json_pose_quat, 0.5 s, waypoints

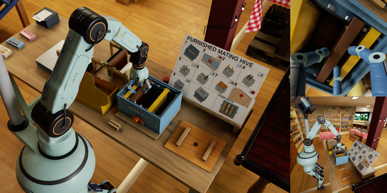R 435 -44 146, -5 -7 -100, -9 99 -7, 46, tips 0 -30 147, 29 14 147, -29 13 147. Base. Camera -294 -681 1284, 48 40 -78, 64 -77 0
{"arm": {"position": [0.435, -0.044, 0.146], "rotation": [0.027, 0.043, -0.998, 0.035], "gripper": 0.046, "thumb": [0.000, -0.030, 0.147], "index": [0.029, 0.014, 0.147], "middle": [-0.029, 0.013, 0.147]}, "base": [0.000, 0.000, 0.000]}

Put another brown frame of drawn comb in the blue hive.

{"arm": {"position": [0.461, -0.021, 0.211], "rotation": [-0.095, 0.053, -0.994, 0.028], "gripper": 0.049, "thumb": [0.000, -0.032, 0.147], "index": [0.027, 0.016, 0.147], "middle": [-0.028, 0.017, 0.147]}}
